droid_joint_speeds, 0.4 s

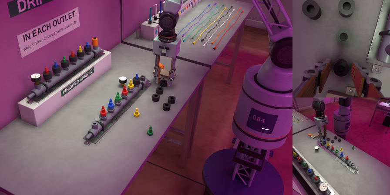R joints 77 34 135 -1 12 -82, 149 -524 32, 0 1 -100, 10 -99 -1, 51. Torso joints 132. Base. Camera 1437 -3 919, -73 -35 -59, -46 89 4

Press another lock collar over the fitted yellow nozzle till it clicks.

[0.00, 0.01, -0.01, 0.00, 0.01, -0.02, 0.85, 0.000, 0.000, 0.000, 0.000]
